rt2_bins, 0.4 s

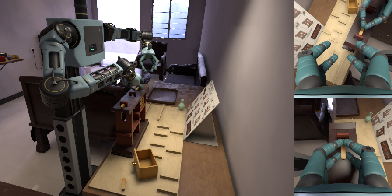R 360 -3 298, 4 77 -64, 100 -5 0, 0, tips 19 -6 131, 19 8 131, -19 13 131, -19 -11 131. L 395 131 367, 22 -53 -82, -92 -40 0, 55, tips 19 36 131, 19 -35 131, -19 -20 131, -19 19 131. Base. Camera 628 -921 628, -20 90 -39, 97 23 3

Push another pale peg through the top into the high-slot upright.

0 129 130 127 128 128 125 255 128 128 128 128 128 128 128 128 128 128 128 128 128 128 128 128 128 128 129 128 128 128 128 128 128 128 128 128 128 128 128 128 128 128
